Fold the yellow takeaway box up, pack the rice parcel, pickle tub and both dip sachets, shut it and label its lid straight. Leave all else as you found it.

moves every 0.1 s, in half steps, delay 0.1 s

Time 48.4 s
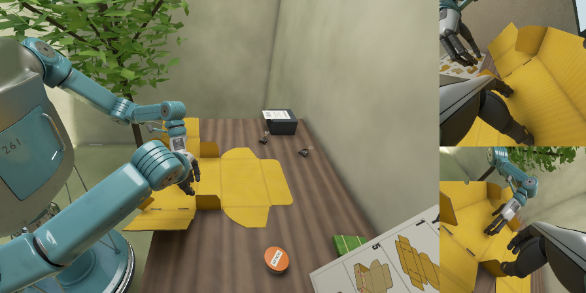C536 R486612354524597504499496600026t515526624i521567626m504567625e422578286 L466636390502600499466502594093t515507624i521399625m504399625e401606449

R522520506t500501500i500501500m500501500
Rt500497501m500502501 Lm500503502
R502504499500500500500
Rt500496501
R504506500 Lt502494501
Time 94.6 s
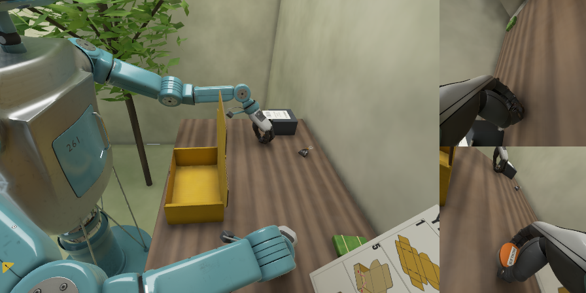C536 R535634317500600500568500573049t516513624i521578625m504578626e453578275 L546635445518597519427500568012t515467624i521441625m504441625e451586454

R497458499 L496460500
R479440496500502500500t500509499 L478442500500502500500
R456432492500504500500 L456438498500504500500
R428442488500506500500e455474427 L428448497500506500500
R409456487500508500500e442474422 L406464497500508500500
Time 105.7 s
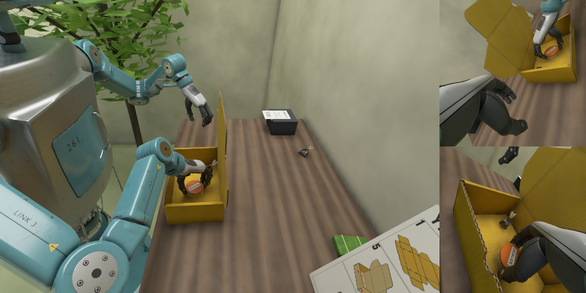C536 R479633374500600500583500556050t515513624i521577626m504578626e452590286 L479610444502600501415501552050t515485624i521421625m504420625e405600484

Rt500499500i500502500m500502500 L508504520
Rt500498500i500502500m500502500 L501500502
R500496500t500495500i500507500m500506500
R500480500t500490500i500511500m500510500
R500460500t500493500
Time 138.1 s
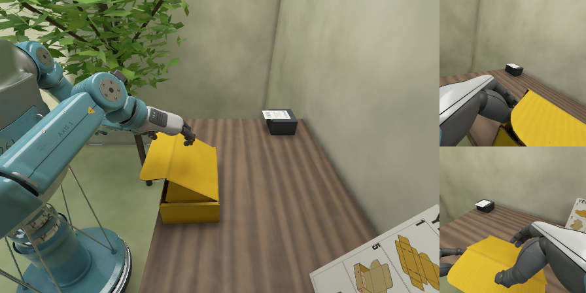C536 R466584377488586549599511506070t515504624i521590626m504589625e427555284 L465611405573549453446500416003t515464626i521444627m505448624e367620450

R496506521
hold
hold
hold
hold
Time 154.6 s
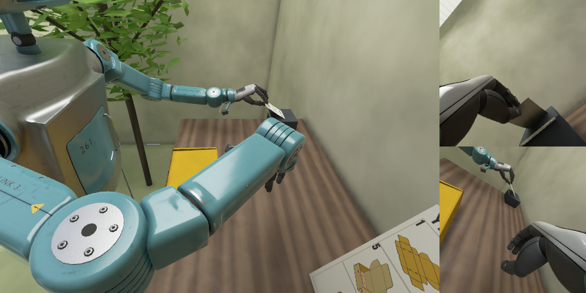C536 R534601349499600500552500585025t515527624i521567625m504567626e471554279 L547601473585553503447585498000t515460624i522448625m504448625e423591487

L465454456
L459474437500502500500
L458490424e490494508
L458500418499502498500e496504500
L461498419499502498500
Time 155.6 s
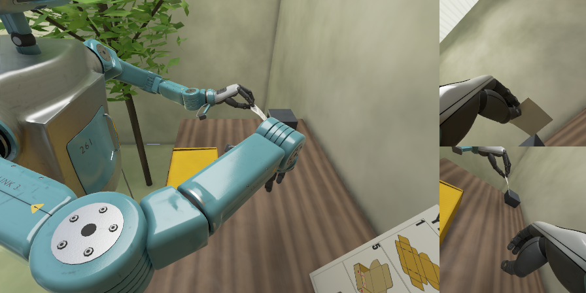C536 R534601349499600500552500585025t515527624i521567625m504567626e471554279 L526592436585552500448585500000t515460624i522448625m504448625e420593487

L461500419500502500500
L460496417
L462498423500502500500
L476500451
hold
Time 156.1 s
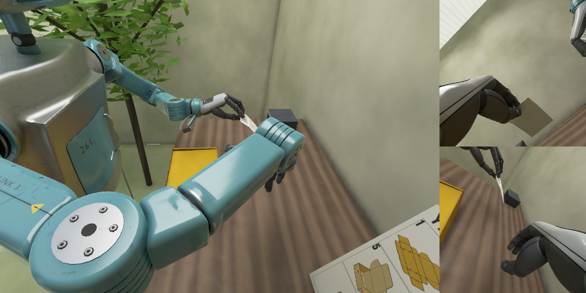C536 R534601349499600500552500585025t515527624i521567625m504567626e471554279 L515592415585552499448585500000t515460624i522448625m504448625e424602477

hold
hold
hold
hold
B496500500
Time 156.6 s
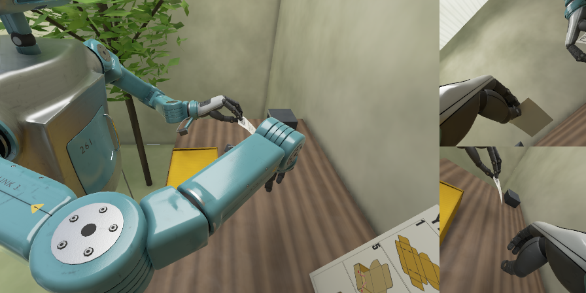C536 R534601349499600500552500585025t515527624i521567625m504567626e471554279 L515592414585552499448585500000t515460624i522448625m504448625e424602477

B486500500
B472500500
Lt501495498i499506497 B458500501
B448500501
B443500500
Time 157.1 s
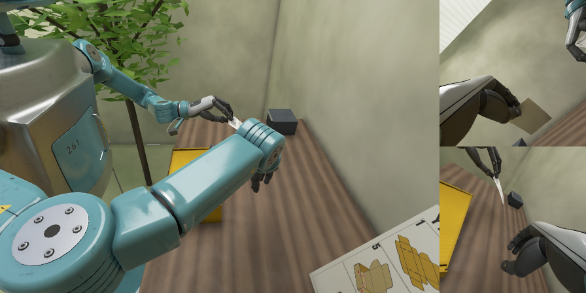C536 R520602349499600500552500585025t515527624i521567625m504567626e454554278 L501592414585552499448585500000t515460624i521449625m504448625e406602476

B442500500
B445500501
L500500500 B453500501
B464500500
B477500500
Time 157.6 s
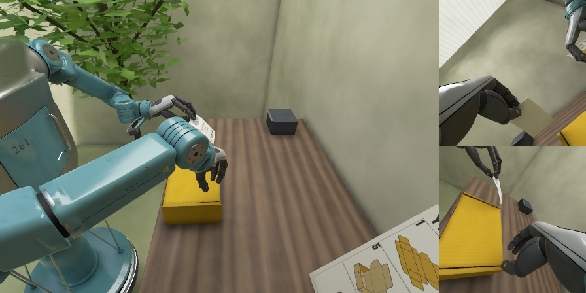C536 R490601348499600500552500585025t515527624i521567625m504567626e426554278 L471591413586552499448586500000t515460624i521449625m504448625e378602475

B491500500
hold
hold
L504504466500498496500 B499500500
L504504431501498491500
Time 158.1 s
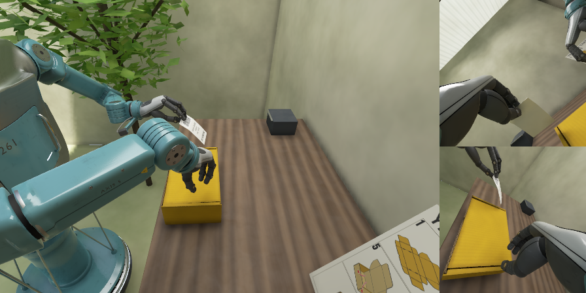C536 R487602348499600500552500585025t515527624i521567625m504567626e424554277 L468592413585552499448585500000t515460624i521449625m504448625e376602475

L507506417500496489500e530542419
L510508418500496489500e528534420
L510508418500496489500e525530419
L507508417500498489500e522524420
L507508417500498489500e520518421
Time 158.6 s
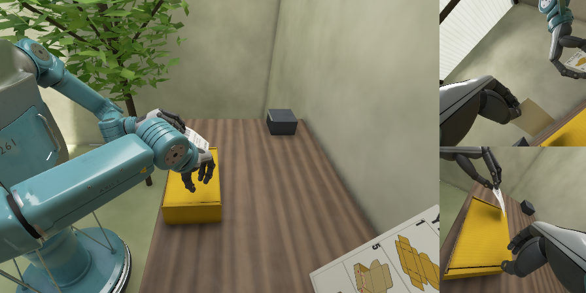C536 R486601348499600500552500585025t515527624i521567625m504567626e424554277 L469593391590543503457590498000t515460624i521449625m504448625e383613451

L508508419500498489500e520512423
L508510423501496491500e517508426
L506516431501498491500
L504526457
R500502506 L503536486
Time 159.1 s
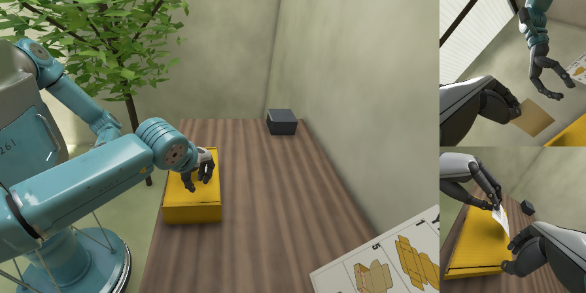C536 R486601348499600500552500585025t515527624i521567625m504567626e424554277 L471596371594534505466594498000t515460624i521449625m504448625e386615433

R505512535 L499538498500500500500
R508524563 L498532501
R509530576499502498500 L496526502
R504532574 L494522500
R498534564 L491518499
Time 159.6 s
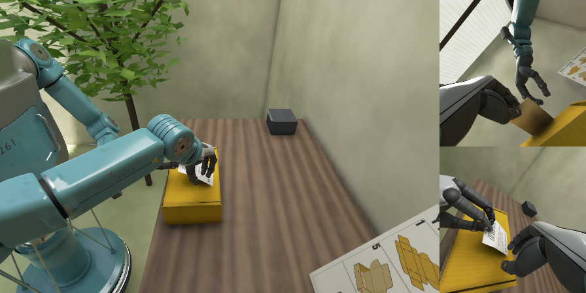C536 R488606361499600500553500585025t515527624i521567625m504567626e427557290 L471605370594534505466594498000t515460624i521449625m504448625e384616433

R492534551 L489518500
R493522531 L491520499
L491520499
L493520499
R500500500 L494518500
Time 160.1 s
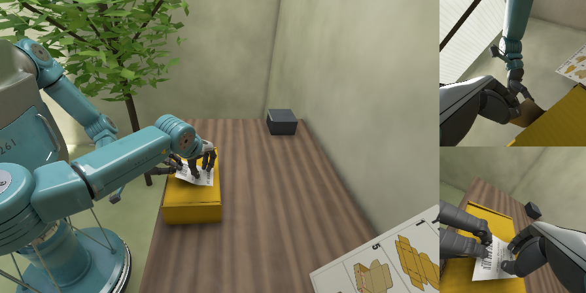C536 R486612370500600500553500585025t515527624i521567625m504567626e428559295 L469609370594534505466594498000t515460624i521449625m504448625e383617433

R500508500e500498500 L496510500
R498516501e500502500 L498504501
R498520501e499506503
R499522503
R499522503
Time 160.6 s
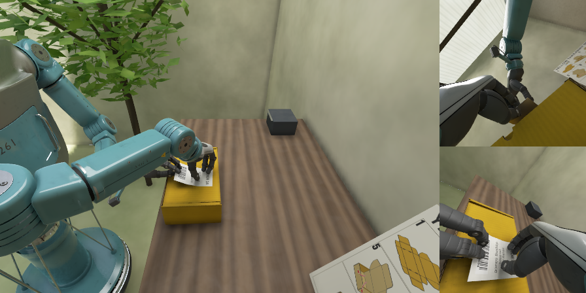C536 R486615371500600500553500585026t515526624i521567625m504567626e428560296 L468612370594534505466594498000t515460624i521449625m504448625e382617433

R498528501
Rm500501500 Lt501492498i499504499
Lt501494498i500502499m500501499
L499496498t500498500i500501500m500501500
Rt500503501m500502501 L499494498t500501500i500499500m500499500
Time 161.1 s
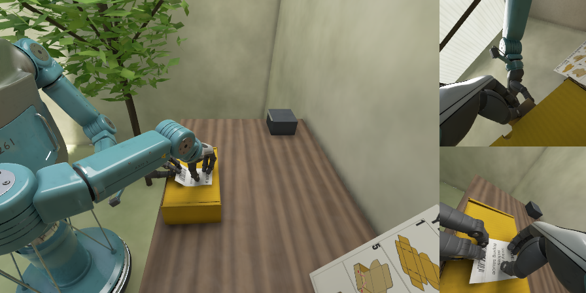C536 R486615371500600500553500585027t515525624i521567625m504566625e428560296 L468612370594534506466594498000t515462624i521449625m504448625e382617433

Rt500503500i500499500m500501500 Lt500501500i500499500m500498500
Rt500507499i500497500m500499500 L500494500t500501499i500498500m500497500
L496496500t500501499i500497500m500497500
Rt500505499 L491498499t501503499i500493500m500493500
Ri500499499 L488498498t500502499i500493500m500493500
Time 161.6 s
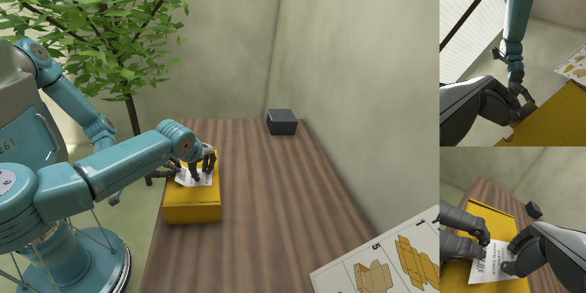C536 R486615371500600500553500585025t515525624i521566625m504566625e428560296 L467611370594534505466594498006t515468625i521448625m504446625e381617433

Rt500502500m500501500 L487498499i500494501
Ri500501500 L484498498i500496500
L484498498t500495498i500498500
R498526496t500503500i500500501 L481498497t500494498i500499500e498504505
L479498496
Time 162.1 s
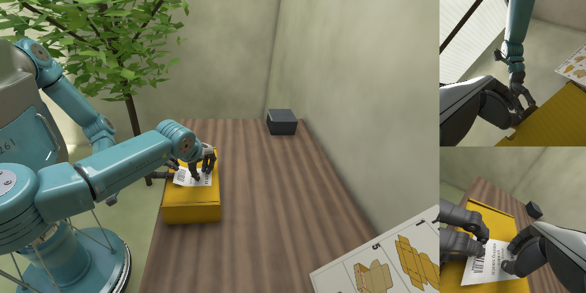C536 R486615371500600500553500585023t516527624i521565624m504565624e428560296 L465611370594534506466594498019t516473625i521440625m504439625e381618434

Lt499493498
Rt499502500 Lt499498500
Ri500501500 Lt500499501
Rt499501500
Lt500500501
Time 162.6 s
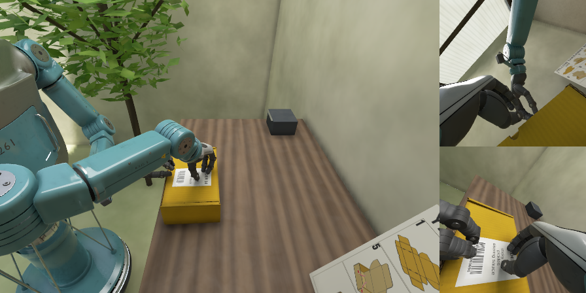C536 R486615371500600500553500585023t516527624i521565625m504566624e428560296 L462611369594534505466594498013t515467624i521439625m504439625e380619434

Rt499500500i500502500
hold
Ri500501500
Rt499503500i500500501 L504502500
Rt500504499i500499500 L507504501
Rt500505499m500499500
Rt500504500
Rm500500501
hold
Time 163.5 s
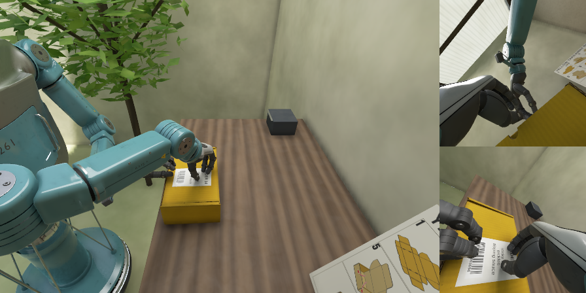C536 R486615371500600500553500585022t516528624i521565625m504565624e428560296 L463611370594534505466594498013t515467625i521439625m504439625e380618434

L489502500
R501524497t499502500i500501501 L465506499
R502522499t499501500 L451514501
Rm500501501 L454526499
R502520499t499501500 L471542499500498500500
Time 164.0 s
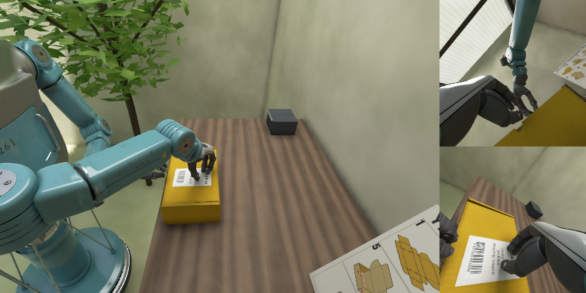C536 R486615371500600500553500585022t516527624i521563625m504565625e428560296 L454614370594534505466594498013t515467625i521439625m504439625e374621436

R502518499t499501500i500503501 L490556497
R503516501m500502501 L506556500
R503514501500498500500 L517542500
R496514500t499501500 L517526500
R480516498502500499500
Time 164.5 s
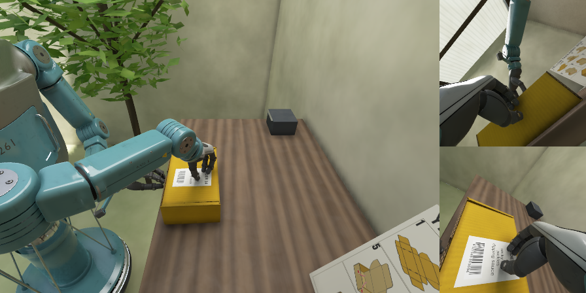C536 R486615372500600500552500585022t516527624i521564625m504565625e428560296 L455625369594534506466594498013t515467625i521440625m504439625e373621433

R464516497504500498500m500502500
R457516496504500498500t501499500 Li500498501
R457518496504500498500
R457518496t502498501i500499500m500498501e492500469
R457518496503500501500m500498500
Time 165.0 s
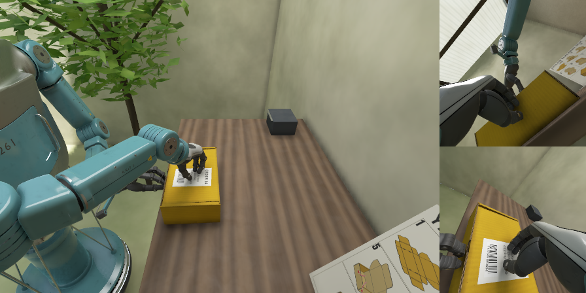C536 R477616371503600504552495585020t512531623i521566626m504567625e426560287 L455625369594534506466594498013t515467625i521440625m504439625e373621433

R457518496504500500500 Li500497501
R464518495i500501500m500502500
Rt503492502
R490516497t504490502 L505502502
R495516498t504488503 Li501497501
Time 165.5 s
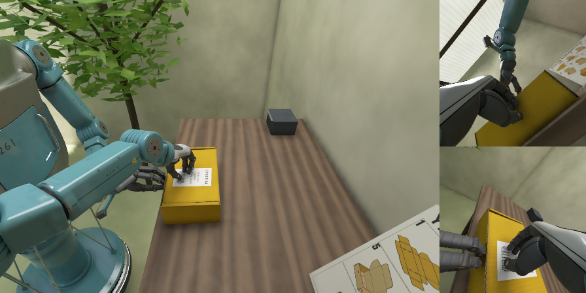C536 R471616371504600506552493585018t512533623i521567626m504567625e425560283 L455626369594534506466594498013t515467625i521440625m504439625e373621433

Rt505487503 Li501496501
R502502499500500500500t505487503 L502502499500500500500
R502502499t505487502
Rt503489501 L502500499
hold
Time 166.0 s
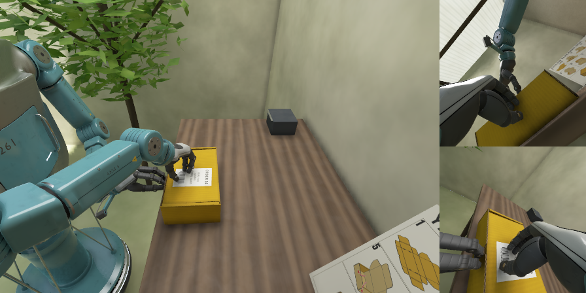C536 R471615371504600506552492585030t518522625i521567626m504567625e425560283 L454626369594534506466594498014t515467625i521439626m504439625e373621433

Rt500496500
Rt499498500
R497510497t498500500 Li500497500
R493518494t498501500 L504498500
R493522494t498502500
R496522495 L504500500
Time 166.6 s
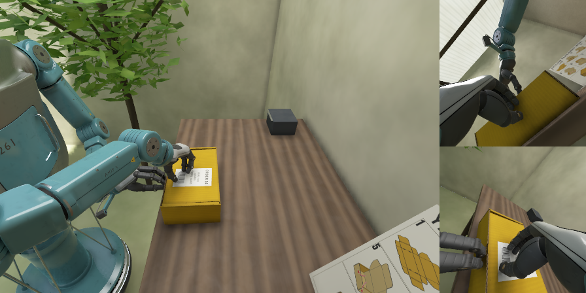C536 R470615371505600507552492585029t516523624i521567626m504567625e425560282 L455625369594534506466594498014t515467625i521439625m504439625e373621433

Rt499501501 Li500497501
Rt499501501
hold
R499510498t499501500 L496490500
R500492496 L483472500
R501468482500500500500t500495500i500506500m500506500 L473460502501500502500t500506499i499494500m500494500
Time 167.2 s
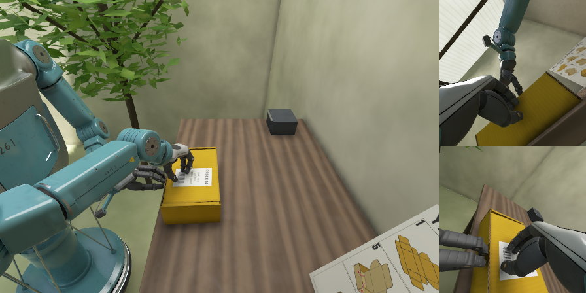C536 R470615370504600506552493585026t515526625i521567626m504567625e425560282 L453623369594534506466594498015t515467625i521436626m504439625e373621434

R499448461500500500500t500489500i500512500m500511500 L469452504501502502500t500512500i500491500m500488500
R500444442498500501500t500484500i500516500m500516500 L473448519499504507500t500517500i500486500m500486500
R502448430497500503500t500487500i500514500m500513500 L484444541500506515500t500515500i500487500m500486500
R502448426495500504500e477466449 L493440557501510519500e496486569
R500448425494500502500e473466450 L495438562500512522500e502480575
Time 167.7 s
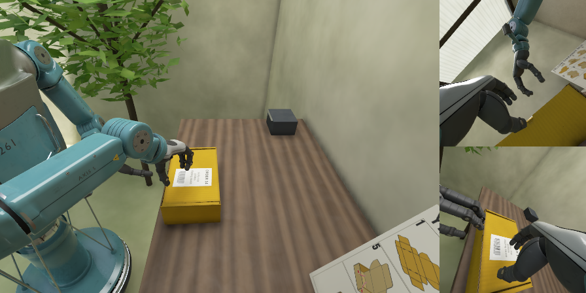C536 R470601355502600504552496585060t514510625i521585626m504584625e420552270 L448608377590544501456590500049t515485624i521420626m504422625e369620445

R499450423494500502500e472472453 L496438564500512522500i500499500m500498500e505474571
R499450423495500504500e472478457 L498438564500512522500e513470568
R501462444e480484472 L499454546500510517500
R501484476 L498480520
R502498495
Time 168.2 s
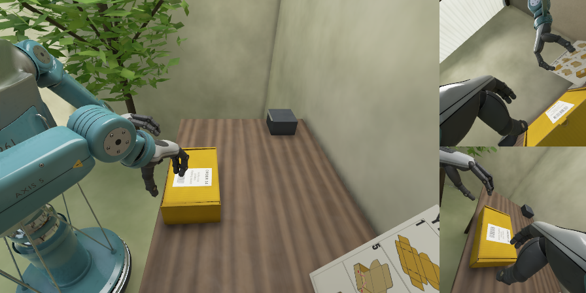C536 R470590339501600501552499585062t515508625i521586626m504585625e414547261 L446596389582557493443582505052t515487624i521419626m504420625e372614460

hold
hold
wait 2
L497500499
hold
hold
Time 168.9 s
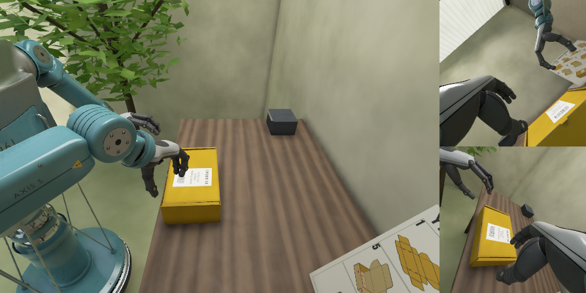C536 R470590339500600500552499585062t515508625i521586626m504585625e414547261 L446596389582557494443582505052t515487624i521419626m504420625e371614460

hold
hold
hold
hold
hold
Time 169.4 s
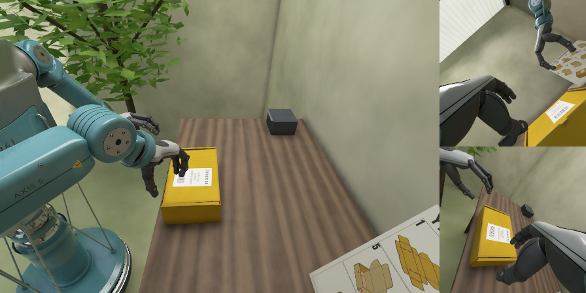C536 R470590339500600500552499585062t515508625i521586626m504585625e414547261 L446596389582557494443582505052t515487624i521419626m504420625e371614460

hold
hold
hold
hold
hold
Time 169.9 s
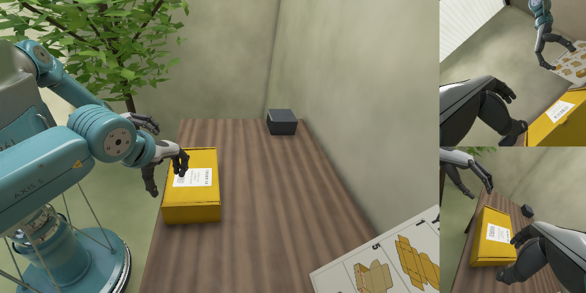C536 R470590339500600500552499585062t515508625i521586626m504585625e414547261 L446596389582557494443582505052t515487624i521419626m504420625e371614460

done
